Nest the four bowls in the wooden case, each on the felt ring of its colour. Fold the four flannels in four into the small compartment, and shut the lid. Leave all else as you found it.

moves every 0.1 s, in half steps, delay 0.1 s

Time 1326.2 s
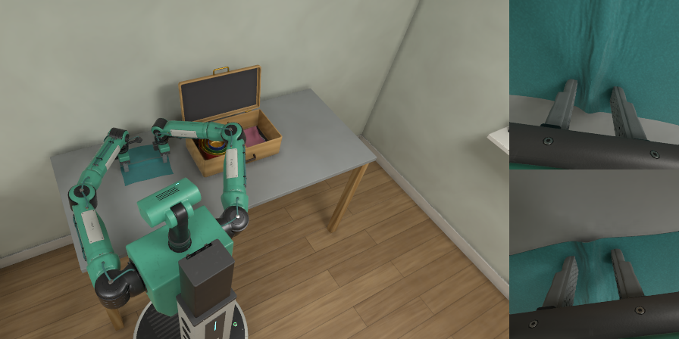C548 R421871589501600499541499409038e507794561 L376870569499600500542500409037e363813476

hold
hold
hold
R501504499500500500493 L500504497501500499493
hold
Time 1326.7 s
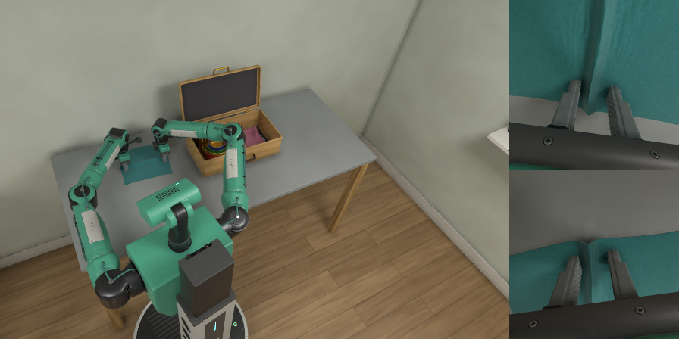C548 R421871589501600499541499409030e507794561 L376870569500600500542500409029e364813476

L500506497
hold
R500506497500500500492 L500506497500500500492
hold
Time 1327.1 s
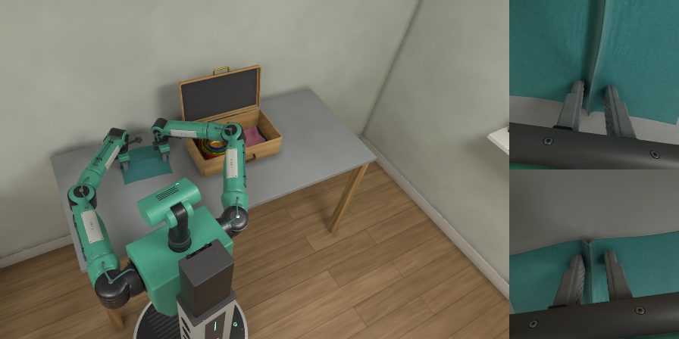C548 R421871589501600499541499409016e507794561 L376870569500600501542501409015e363813476

hold
hold
R501504499500500500494 L500506497499500499494
hold
L500504497500500500500
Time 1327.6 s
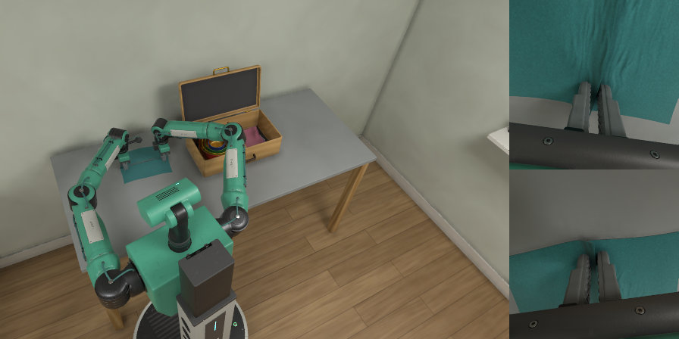C548 R421871589501600499541499409009e507794561 L376870569500600500542500409009e364814476

L500506497
R500506500500500500495 L500506497500500500495
L500506497500500500495
R500504497
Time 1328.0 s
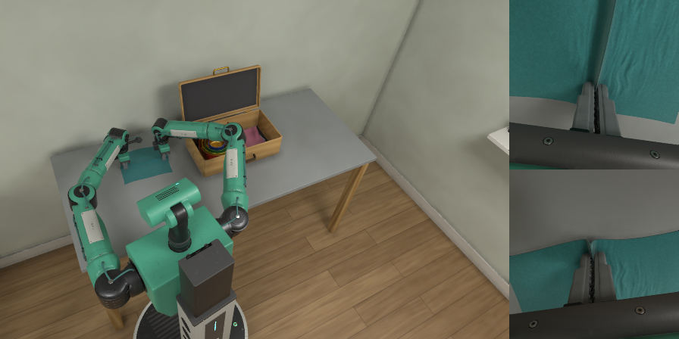C548 R421871589501600499541499409003e507794561 L376870569500600500542501409002e363813476

hold
R500506497
hold
hold
R500504497
hold
hold
R500506497
hold
hold
R500504497
hold
R500506497
hold
hold
R500504497
hold
hold
R500506497
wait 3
R500504497
hold
hold
R500506497
hold
hold
R500504497
hold
R500506497
hold
hold
R500504497
hold
hold
R500506497
hold
hold
R500504497
hold
R500506497
hold
hold
R500504497
hold
hold
R500506497
hold
hold
R500502497 L502502496
R500498497 L502498496
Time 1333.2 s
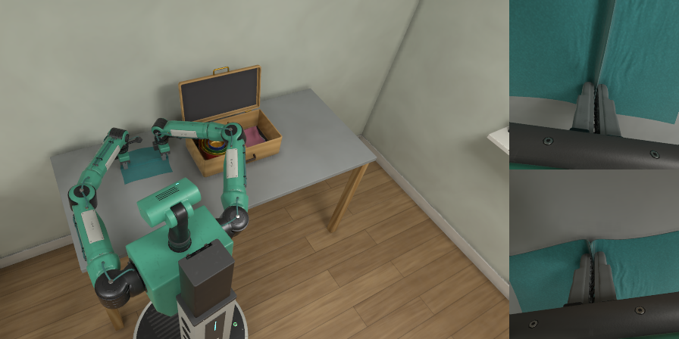C548 R421871589501600499541499409003e507794561 L376870569499600500542501409002e363813476

R500488497 L500488497
R500478497 L500478497
R500468497 L502468496
R500462497 L500462494
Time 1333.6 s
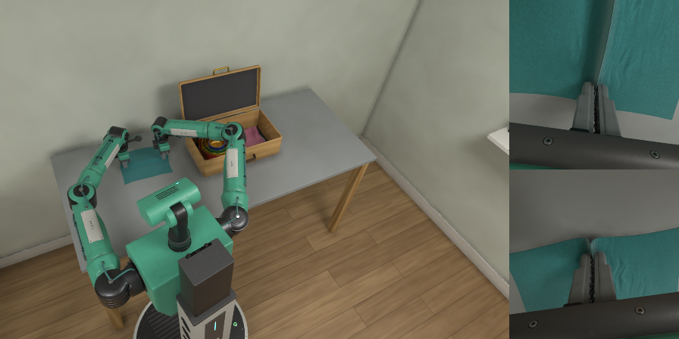C548 R421869589501600499541499409003e508794561 L376867569500600500542500409002e363812476

R500456497 L499456496
R500454497 L499454496
R501454499 L500454497
R501452499 L500454497
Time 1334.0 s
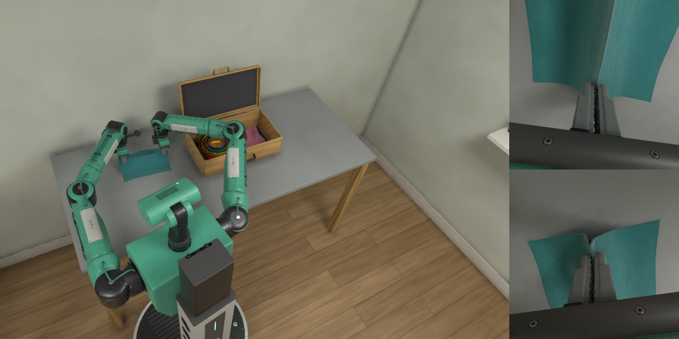C548 R421858589501600499541499409003e509790560 L376857569500600500541500409002e364807476

R500452497 L500454497
R500454497e493480493 L499454496e518476505
R500456497 L499456496
R500460497 L499460496
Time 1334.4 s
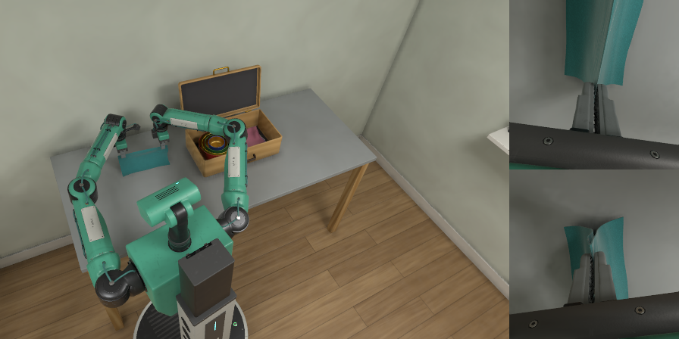C548 R421848589500600499541499409003e509785558 L376847569500600500542500409002e366802476

R500466497 L499468496
R500474497 L499476496
R500482497 L500482497
R500488497 L500488497
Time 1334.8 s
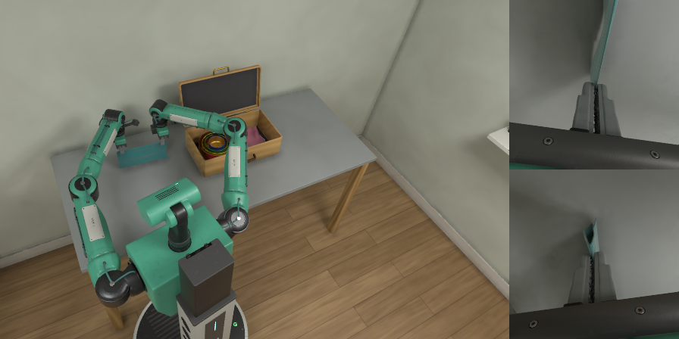C548 R421843589500600499541499409003e509783558 L376842569500600500542500409002e368799476

hold
hold
hold
hold
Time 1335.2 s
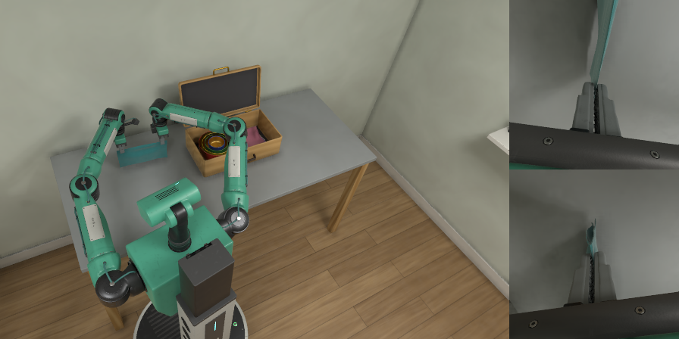C548 R421842589500600499541499409003e509783558 L376841569500600500542500409002e368799476

hold
hold
R503500494 L502500493
R505500490 L503500489
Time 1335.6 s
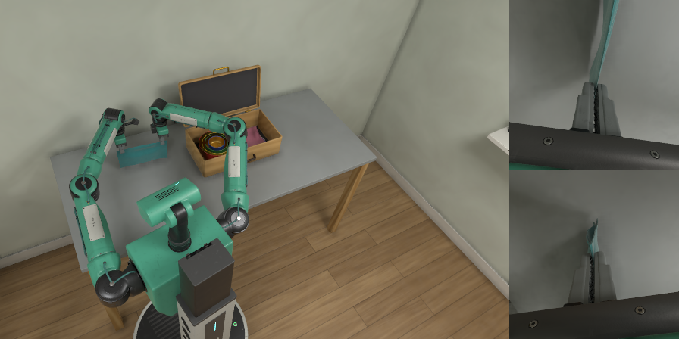C548 R421842589500600499541499409003e509783558 L376841569500600500542500409002e368799476

R506502483 L505502482
R508506476 L510506475
R513510469 L511510468
R516512467 L514512465
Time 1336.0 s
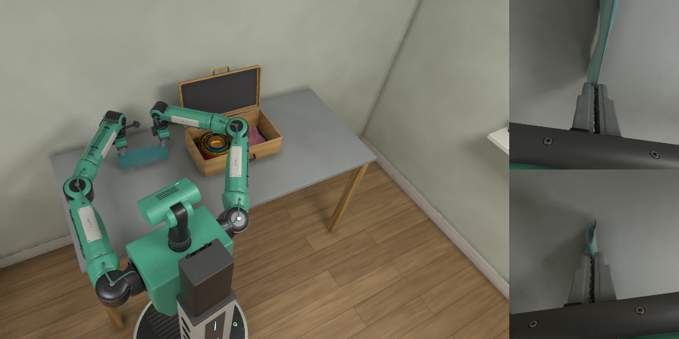C548 R423844585500600499541499409003e512783558 L378843564500600500542501409002e361799473

R514514465 L514512465e470502482
R514518465 L514516465e472502482
R514520468 L513520467
R513522469 L513522469
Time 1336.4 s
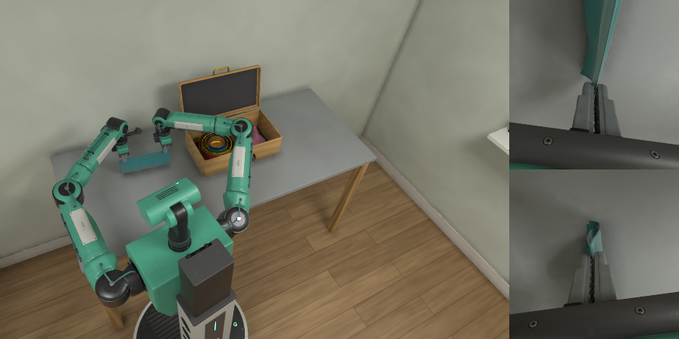C548 R426848578500600499541499409003e517784558 L381847557500600500542501409002e354800468

R511524471 L511522471
R513526472e507504502 L511526471
R513526472 L511526471
R511524471 L511526471
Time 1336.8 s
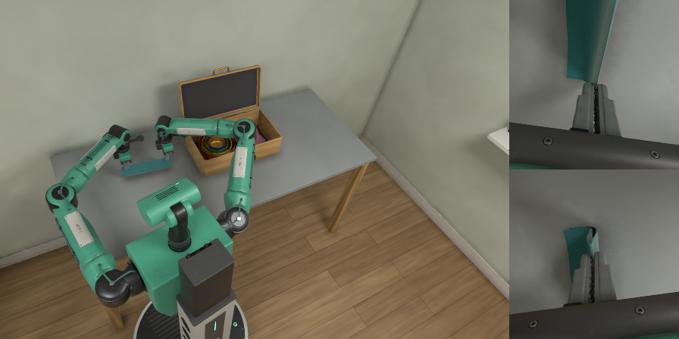C548 R429854572500600499541499409003e520785558 L384853551500600500542500409002e349802465

R513526472 L513526472
R513526472 L511526474
R511526471 L510524472
R511524471 L511524471e486506488
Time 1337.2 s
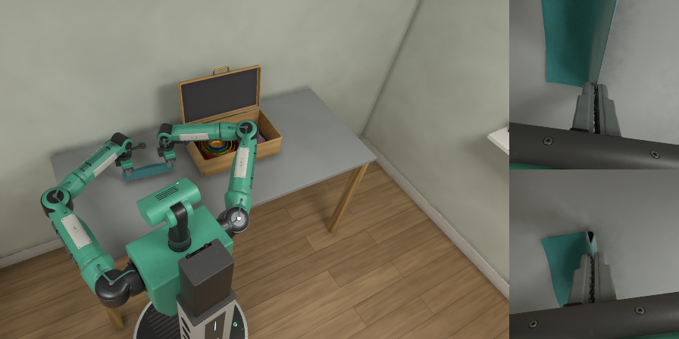C548 R432861566501600499541499409003e523787558 L387859546500600500542500409002e345805462

R511524471 L511524471
R514524471 L513524469
R514524471 L514524471
R513520469 L511520471
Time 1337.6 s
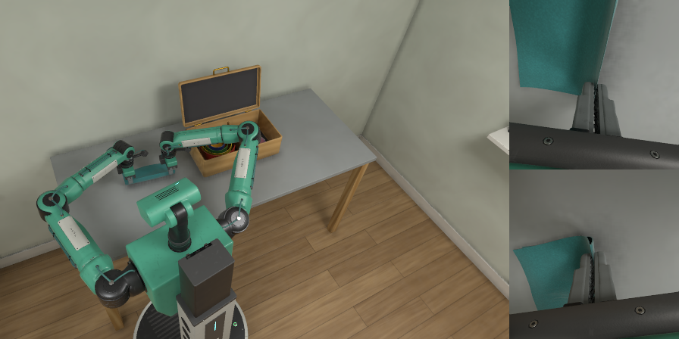C548 R434866560501600499541499409003e525789559 L390865540500600500542500409002e342807459

R511516471 L510516472
R508512476e500500500 L510514475
R506510483e500498500 L508508482
R505504490 L503504489
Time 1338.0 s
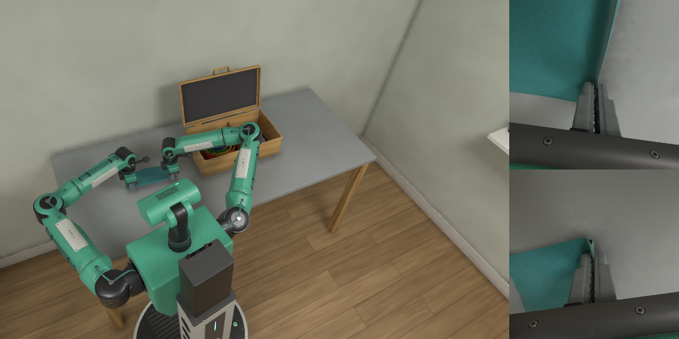C548 R436870556500600499541499409003e526789559 L392868535500600500542500409002e340808457

R503500494
L500500497
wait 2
L500498497
R500500497
hold
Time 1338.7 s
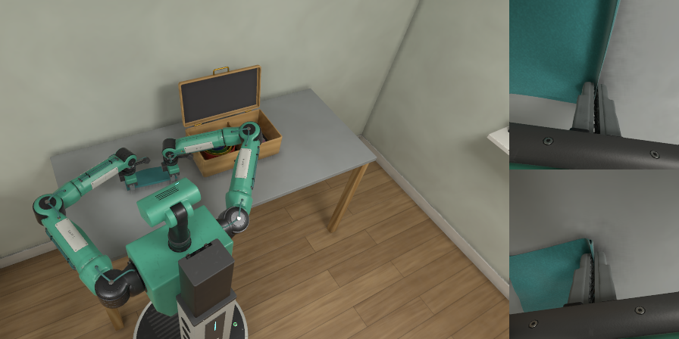C548 R437870555501600499541499409003e526789559 L392869534500600500542500409002e340808457

hold
hold
R502498496500500500509 L500498494500500500509
R503496492500500500519 L503496492500500500519
R505494490 L503494489
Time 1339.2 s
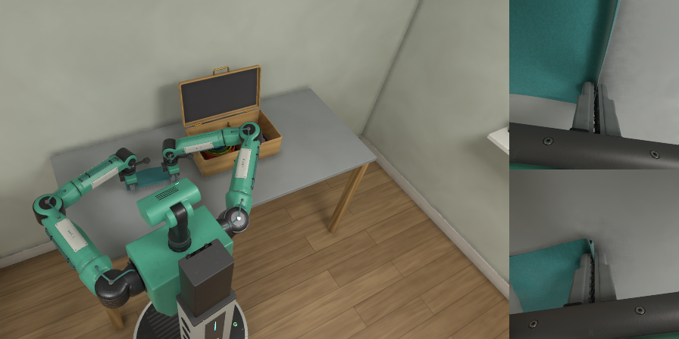C548 R437870555501600499541499409019e526789559 L392869534500600500541500409015e340808457

R505492487500500500510 L505492487500500500510
R505490485 L506490486
R505488485500500500508 L506488483501500499508
R506484483 L506484483
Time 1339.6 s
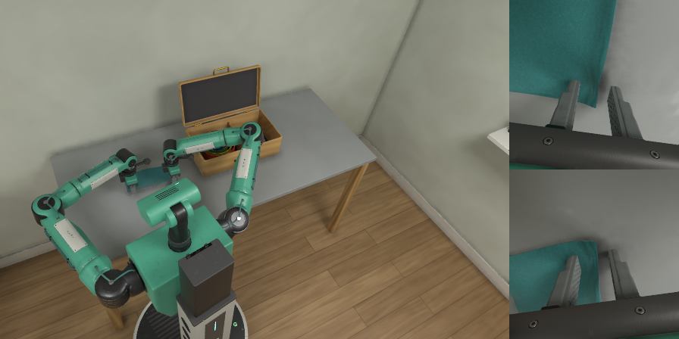C548 R438869552501600499541499409040e528788558 L393867532500600500542500409039e339807456

R506480483500500500504 L505480485500500500504
R506472486 L503472486
R503468489 L503468489
R502476493 L502478493
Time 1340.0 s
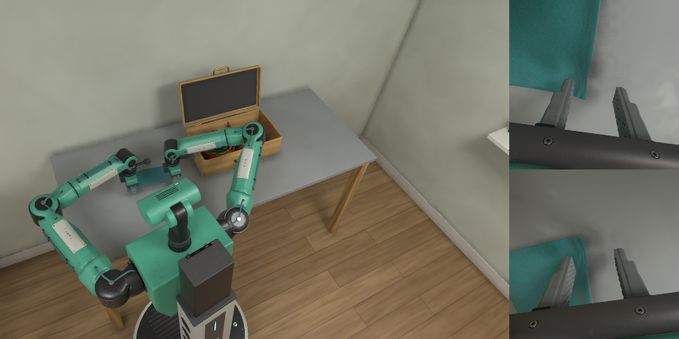C548 R439865550500600499541499409044e529787557 L394863529500600500542500409043e338805455

hold
hold
hold
hold
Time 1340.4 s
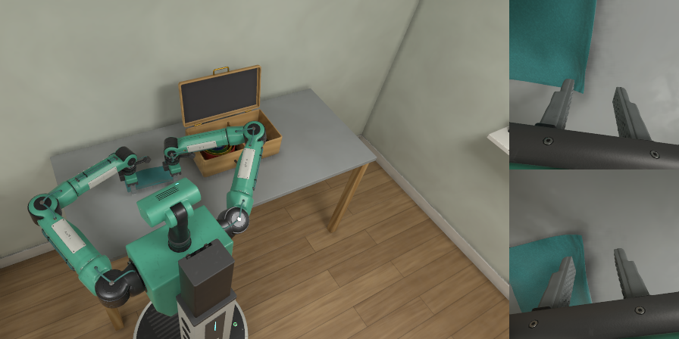C548 R440862549500600499541499409044e530786557 L394861528500600500542500409043e338804455

hold
R500494497501496499500 L497492494
R497490497501492499504 L495484491e497488494
R497480497500486500500 L489472485
R499472496501478501504 L485462481
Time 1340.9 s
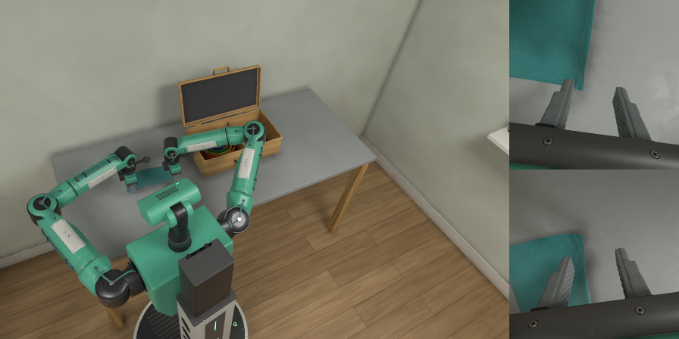C548 R439861549501600499545499411048e530785557 L394859527500600500542500409043e337802453

R497468494501472501500e499490496 L477454472
R495464494500468500504e493486495 L471448462
R490466495501466499500 L464446449
R487472495501466499504 L460450439
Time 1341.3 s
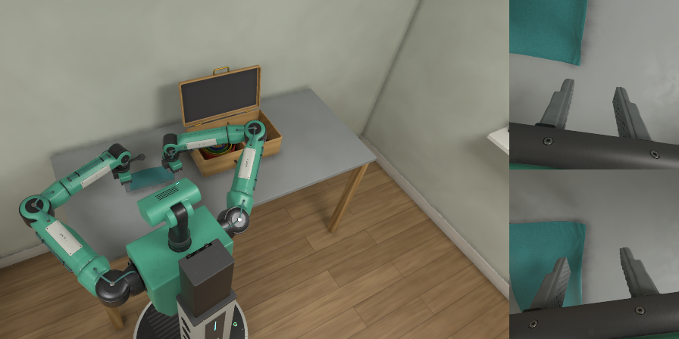C548 R438854549500600499564499423056e530783556 L388849521500600500542500409043e332797444

R485478495500466500500 L458458433e466482436
R483482496500466500504 L458466430e466488433
R479486495500466500500 L459468429e466494431
R476488495500466500504 L461468428e469492428
